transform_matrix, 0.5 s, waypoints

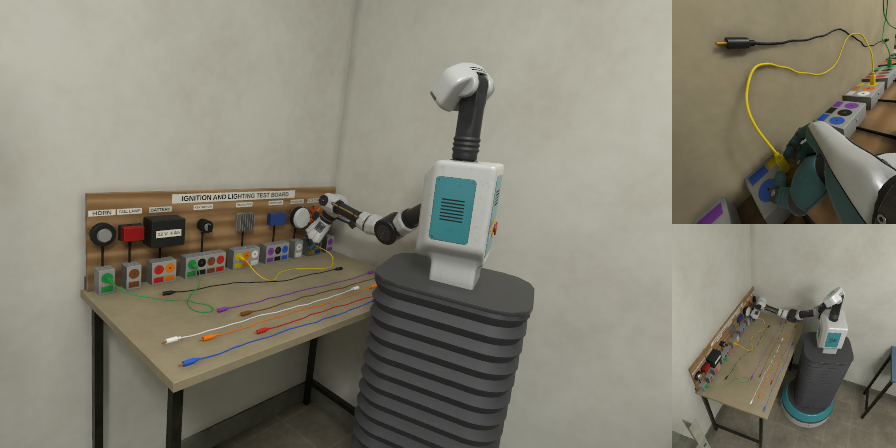R 625 -459 45, 43 -51 -75, 15 86 -50, 11, tips 19 28 107, 18 62 108, 7 45 63, -10 43 56, -22 42 51. Base. Camera -167 1113 555, 40 -89 -22, -89 -43 12
matrix: -0.891 0.146 0.430 0.625 -0.104 0.856 -0.506 -0.459 -0.442 -0.495 -0.748 0.045; gripper: 0.011; thumb: 0.019 0.028 0.107; index: 0.018 0.062 0.108; middle: 0.007 0.045 0.063; ring: -0.010 0.043 0.056; little: -0.022 0.042 0.051
base: 0.000 0.000 0.000

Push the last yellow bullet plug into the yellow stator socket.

matrix: -0.899 0.260 0.353 0.602 0.018 0.827 -0.561 -0.452 -0.438 -0.498 -0.748 0.041; gripper: 0.008; thumb: 0.017 0.031 0.106; index: 0.018 0.063 0.108; middle: 0.006 0.044 0.073; ring: -0.010 0.041 0.062; little: -0.021 0.039 0.057
